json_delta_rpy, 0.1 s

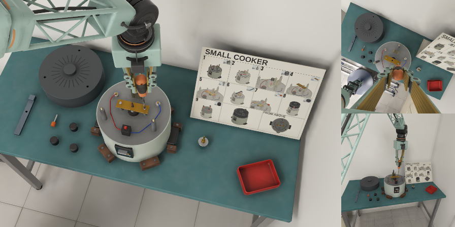R 723 -457 1118, 3 1 -100, 29 -96 -1, 31. Base. Camera 168 -679 2141, 43 10 -90, 24 -97 0

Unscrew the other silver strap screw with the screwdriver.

{"arm": {"position": {"x": 0.0, "y": -0.5, "z": 0.0}, "rotation": {"roll": 0.1, "pitch": -0.4, "yaw": 9.0}, "grip": 0.00}}
